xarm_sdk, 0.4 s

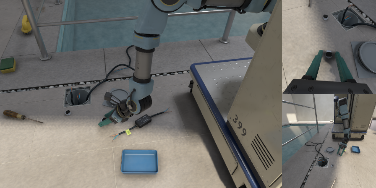R 785 -158 15, 56 -37 -74, -55 -84 0, 40. Camera 732 448 759, -12 -70 -71, -99 17 0
arm.set_servo_cartesian([784.6, -158.4, 14.6, 179.9, -41.9, -33.3])
arm.set_gripper_position(425)

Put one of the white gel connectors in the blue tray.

arm.set_servo_cartesian([784.8, -158.5, 17.2, 179.9, -41.9, -33.3])
arm.set_gripper_position(179)
